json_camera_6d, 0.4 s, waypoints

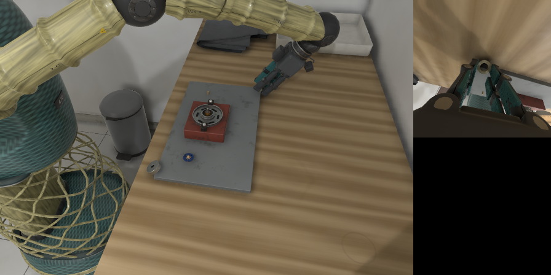R 180 -167 916, -53 50 69, -18 73 -66, 27. Camera 601, -3 -68 -74
{"arm": {"position": [0.180, -0.167, 0.916], "rotation": [0.830, 0.473, 0.296, -0.178, 0.727, -0.664], "gripper": 0.027}}

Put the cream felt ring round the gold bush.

{"arm": {"position": [0.180, -0.172, 0.909], "rotation": [0.831, 0.474, 0.290, -0.178, 0.722, -0.669], "gripper": 0.022}}
